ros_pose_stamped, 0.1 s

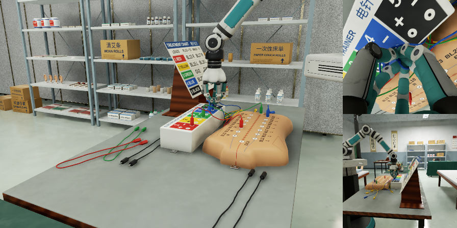R 424 435 117, -1 0 -100, -86 -50 1, 6, tips 0 -14 144, 8 -10 145, 11 -2 142, 5 7 141, -5 7 140. Base. Camera -628 981 395, 91 -31 -27, -32 -95 -1
pose: {position: {x: 0.4237, y: 0.4347, z: 0.1166}, orientation: {x: 0.867, y: -0.498, z: -0.002, w: 0.003}}
gripper: {position: 0.0061}
thumb: {thumb_x: 0.0000, thumb_y: -0.0135, thumb_z: 0.1441}
index: {index_x: 0.0079, index_y: -0.0097, index_z: 0.1453}
middle: {middle_x: 0.0106, middle_y: -0.0016, middle_z: 0.1421}
ring: {ring_x: 0.0054, ring_y: 0.0072, ring_z: 0.1405}
little: {little_x: -0.0051, little_y: 0.0071, little_z: 0.1399}
base: {forward: 0.0000, left: 0.0000, turn_left: 0.000}

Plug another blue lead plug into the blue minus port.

pose: {position: {x: 0.4244, y: 0.4348, z: 0.1067}, orientation: {x: 0.867, y: -0.498, z: -0.002, w: -0.001}}
gripper: {position: 0.0233}
thumb: {thumb_x: 0.0000, thumb_y: 0.0084, thumb_z: 0.1281}
index: {index_x: -0.0247, index_y: 0.0085, index_z: 0.1136}
middle: {middle_x: -0.0154, middle_y: -0.0206, middle_z: 0.1154}
ring: {ring_x: 0.0143, ring_y: -0.0199, ring_z: 0.1154}
little: {little_x: 0.0220, little_y: 0.0044, little_z: 0.1165}
base: {forward: 0.0000, left: -0.0001, turn_left: 0.000}
